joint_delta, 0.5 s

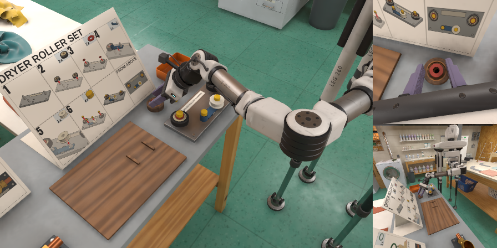R joints 0 92 96 105 128 60 -66, 636 -513 40, 42 -55 -72, -78 -62 1, 42. Torso joints 609. Base. Camera 1085 114 763, -46 -49 -74, -73 68 1

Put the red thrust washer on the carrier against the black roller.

R500495502500506499499481 B500500500
